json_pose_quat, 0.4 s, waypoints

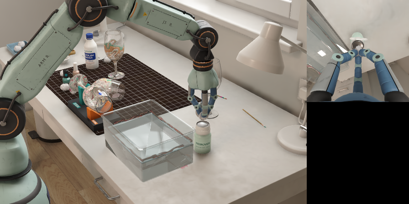R 530 -154 146, 3 0 -100, 51 -86 2, 5, tips 0 -9 148, 9 6 148, -9 7 148. Base. Camera -274 -1229 878, 45 77 -46, 86 -52 -3
{"arm": {"position": [0.530, -0.154, 0.146], "rotation": [0.005, 0.964, 0.264, 0.012], "gripper": 0.005, "thumb": [0.000, -0.009, 0.148], "index": [0.009, 0.006, 0.148], "middle": [-0.009, 0.007, 0.148]}, "base": [0.000, 0.000, 0.000]}

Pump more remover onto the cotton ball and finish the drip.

{"arm": {"position": [0.531, -0.153, 0.141], "rotation": [0.006, 0.964, 0.264, 0.013], "gripper": 0.000, "thumb": [0.000, -0.001, 0.144], "index": [-0.001, -0.001, 0.143], "middle": [0.000, 0.000, 0.143]}}
